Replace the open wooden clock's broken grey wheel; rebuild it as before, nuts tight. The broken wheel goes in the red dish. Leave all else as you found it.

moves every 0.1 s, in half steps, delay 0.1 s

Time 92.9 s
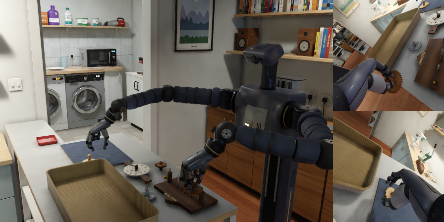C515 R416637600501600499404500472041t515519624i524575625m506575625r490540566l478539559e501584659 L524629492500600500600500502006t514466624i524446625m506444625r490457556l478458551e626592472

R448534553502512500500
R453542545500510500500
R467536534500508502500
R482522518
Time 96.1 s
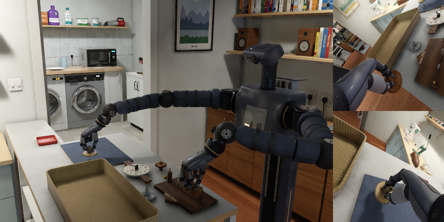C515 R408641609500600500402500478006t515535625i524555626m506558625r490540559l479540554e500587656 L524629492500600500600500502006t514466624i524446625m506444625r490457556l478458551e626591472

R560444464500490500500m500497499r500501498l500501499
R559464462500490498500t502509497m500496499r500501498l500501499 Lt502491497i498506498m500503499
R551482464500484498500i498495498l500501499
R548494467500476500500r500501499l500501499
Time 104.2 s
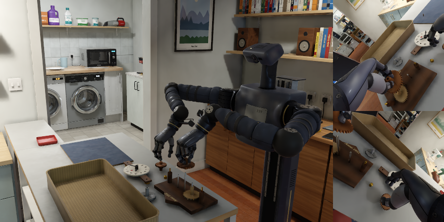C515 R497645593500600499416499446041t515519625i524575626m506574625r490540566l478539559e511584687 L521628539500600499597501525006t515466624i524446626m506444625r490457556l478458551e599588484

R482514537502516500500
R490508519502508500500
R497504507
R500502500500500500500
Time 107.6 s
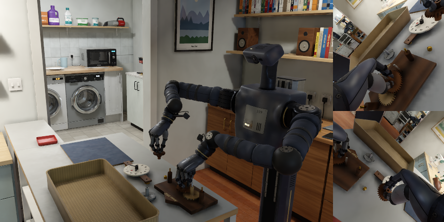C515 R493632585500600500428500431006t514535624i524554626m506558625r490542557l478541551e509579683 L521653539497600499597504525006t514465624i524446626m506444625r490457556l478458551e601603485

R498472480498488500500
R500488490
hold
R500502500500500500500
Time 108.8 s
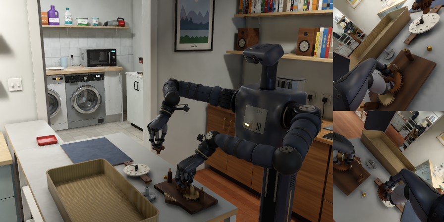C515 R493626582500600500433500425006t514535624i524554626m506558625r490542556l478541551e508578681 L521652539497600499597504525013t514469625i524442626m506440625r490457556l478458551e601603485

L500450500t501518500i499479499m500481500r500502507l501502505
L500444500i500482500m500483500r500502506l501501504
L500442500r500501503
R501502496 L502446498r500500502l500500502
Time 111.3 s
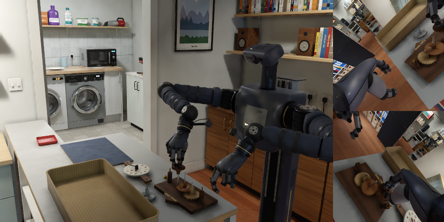C515 R515635548498600499448498415006t514535624i524554626m506558625r490542556l478541551e500578645 L554634499500600500591500541052t515487624i524420626m506419625r490460566l479461560e648591470

R500508500
R500506500
hold
hold
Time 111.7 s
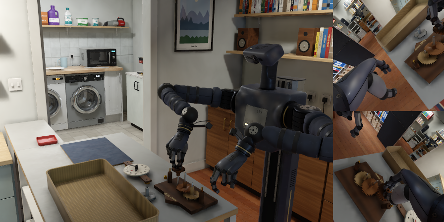C515 R515637547498600499447498415006t514535624i524554626m506558625r490542556l478541551e500578645 L554634499500600500591500541052t515487624i524420626m506419625r490460566l479461560e648591470

hold
R500522500
R500542500
R500554500
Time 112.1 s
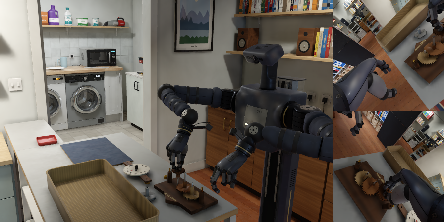C515 R515641547498600499447498415006t514535624i524554626m506558625r490542556l478541551e500581644 L554634499500600500591500541052t515487624i524420626m506419625r490460566l479461560e648591470

R500554500e499520494
R500544500
R500532502
R500518502
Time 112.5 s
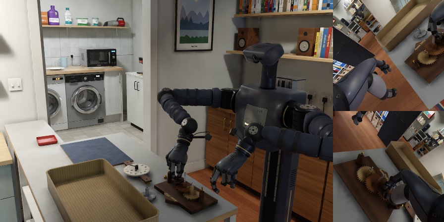C515 R515650547498600499448498415006t514535624i524554626m506558625r490542556l478541551e500586643 L554634499500600500591500541052t515487624i524420626m506419625r490460566l479461560e648590470

hold
R500502500 L500502500
hold
Rt501507498i499496499m500498499r500501500
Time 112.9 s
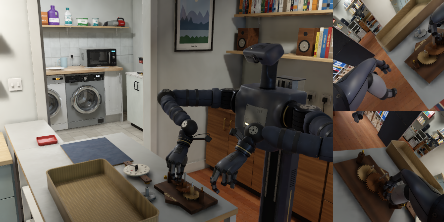C515 R515651548498600499447498415006t514535624i524554626m506558625r490542556l478541551e500586643 L554634499500600500591500541052t515487624i524420626m506419625r490460566l479461560e648590470

Rt500502500i500499500m500499500
Rt500499500i500501500m500501500r500499500
Rt500498500i500502500m500502500r500499500
R500500500t500497500i500503500m500503500
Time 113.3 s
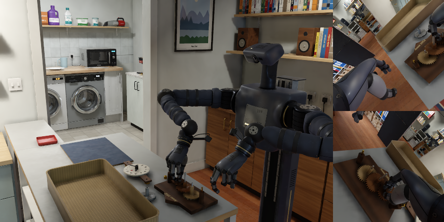C515 R515651548498600499447498415009t514534624i524555626m506559625r490542556l478541551e500586643 L554634499500600500591500541052t515487624i524420626m506419625r490460566l479461560e648590470

R500486500t500496500i500504500m500504500
R500468500t501489500i500516499m500512500r500500503l500500503
R500454500t501482500i500522499m500519500r500499504l500499503
R500448502i500519500m500515500r500499507l501498506
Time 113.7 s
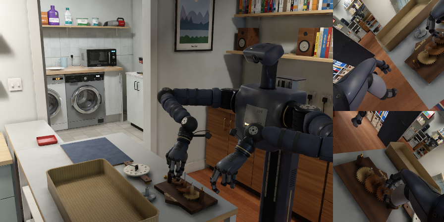C515 R515644547498600498447498415034t515522625i524570625m506572625r490541559l478541553e500583644 L554634499500600500591500541052t515487624i524420626m506419625r490460566l479461560e648590470

R498444502l500499503
R493446506r500500504l500500503e505460511 L497502503
R480466521500504500500l500500502 L483500516
R465490535500508500500r500500502 L464498533500498500500
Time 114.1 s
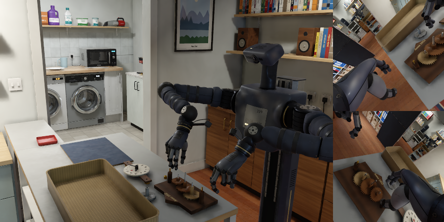C515 R513633549498600498446497416052t515513625i524580626m506580625r490541565l478540558e501576648 L552634500500600500591500541052t515487624i524420626m506419625r490460566l479461560e645591470

R448508551500512498500l501500501 L442498550500496500500
R438516561500514498500l501500501 L426498564500496500500
R431518567500514500500e510506572 L420496573498496500500
R429518569500514500500e514504571 L420494573498496502500
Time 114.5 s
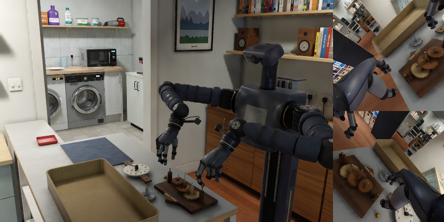C515 R500635562498600498438498421052t515513625i524580626m506580625r490540566l479540559e502578662 L537633513500600500590500544052t515487624i524420626m506419625r490460566l479461560e623592473

R429518569500514500500 L420496573500494502500
R429518569500516500500 L420498573500494502500e393492551
R427518570500516500500 L418500574e402488555
R429518569500514500500 L418502572498496500500
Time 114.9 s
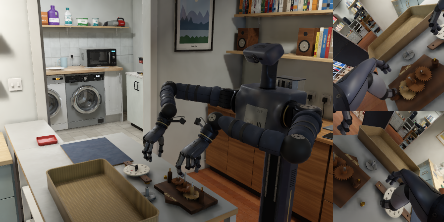C515 R484639577498600498430498429052t515513625i524580626m506580625r490540566l479540559e506581676 L519632530499600500588501547052t515487624i524420626m506419625r490460566l479461560e599590484

R430518571500514500500 L420508571498496500500
R429516569500516502500 L422516571500496502500
R429518569500516502500e519502537 L422526571500496502500e427504578
R429518569500516500500 L423534569500496502500
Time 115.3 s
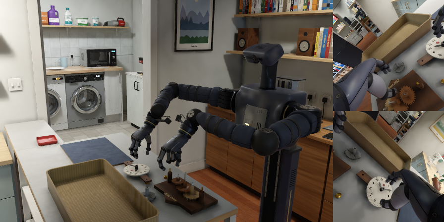C515 R468642593498600499422497437052t515513625i524580626m506580625r490540566l479540559e510583686 L501635545500600499587501550052t515487624i524420626m506419625r490460566l479461560e581592501

R433516566500514500500 L423536569498496502500
R439516559500512500500 L425540568498496502500
R451520546500510500500 L430546563500496502500
R467526534500508500500 L440552552
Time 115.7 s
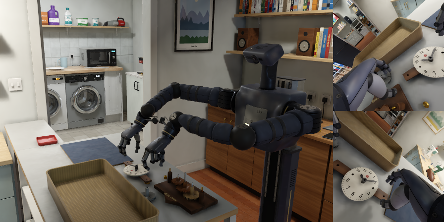C515 R455646606498600498416498445052t515513625i524580626m506580625r490540566l479540559e513585691 L485644561499600499585501552052t515487624i524420626m506419625r490460566l479461560e569596522

R484534518 L463550529500498502500e485516553
R495536505 L488544509e495512522
R502522498 L500528498
hold
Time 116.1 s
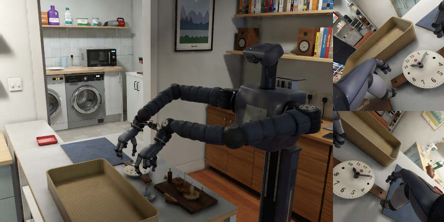C515 R452652609499600498415498447052t515513625i524580626m506580625r490540566l479540559e513587691 L480652565499600499585501553052t515487624i524420626m506419625r490460566l479461560e567599529

hold
R500502500
R500504500t500504500i500495500m500496500 Lt500496500i500505500m500504500
R500510500t500505500i500494500m500495500 L500510498t500495500m500505500
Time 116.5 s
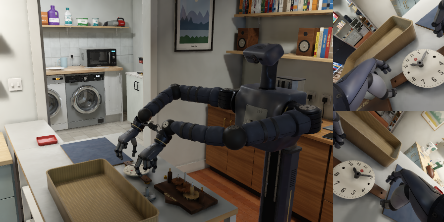C515 R452652608498600498415498447050t515514625i524579626m506579625r490540566l479540559e513587691 L480652565499600499585502553051t515486625i524421626m506420625r490460566l479461560e567600529

R502516500500502500500t500505500i500494500 L500518500500502502500t500495500i500506500m500505500
R502524500t500505500i500493500m500495500 L498524502t500496500i500506500m500505500
R502530500502502500500t500504500i500493500m500495500 L498528502t500496500i500507500m500505500
R500530500t500504500i499493500m501495500 L500530502t500496500i500507500m500505500
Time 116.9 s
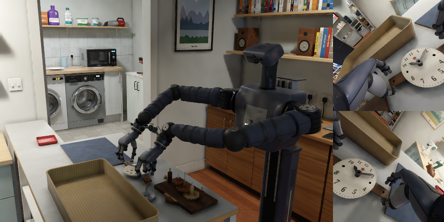C515 R453657609499600499415498448036t515520625i524570626m506572625r490540566l479540559e512588690 L480657565498600499585502552037t515481625i524430626m506427625r490460566l479461560e567602530

R502528500t500505500i499493500m501495500 L500528500t500496500i500507500m500505500
R502520500t500505500i500493500m500495500 L500520500t500495500i500507500m500505500
R500512500t500500499i500498499m500495500 L502512500t499500500i500502500m500505500
R500508500i500499499m500495500 L500508500m500505500
